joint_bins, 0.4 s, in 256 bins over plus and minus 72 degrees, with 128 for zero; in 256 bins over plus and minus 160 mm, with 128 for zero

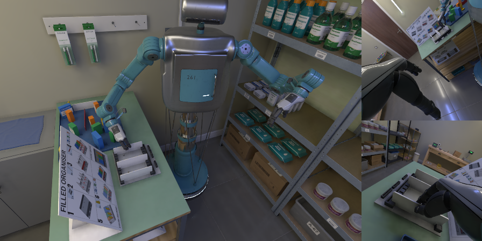R joints -30 31 28 105 79 -60 -35, 276 -392 57, -1 34 -94, 97 23 7, 0, tips 15 40 124, 21 54 126, 4 55 126. L joints 28 52 1 109 88 -98 -37, 400 329 302, 0 0 -100, -42 91 0, 96, tips 15 12 123, 21 -106 124, 4 -106 125. Torso joints 448. Base. Camera 1044 -264 857, -76 15 -63, 14 99 6

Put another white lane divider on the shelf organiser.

128 128 128 128 128 128 128 14 128 124 128 128 133 128 128 132 128 128 128 128 128 128 128 128 255 128 128 128 128 128 128 128 128 128 128 128 128 128
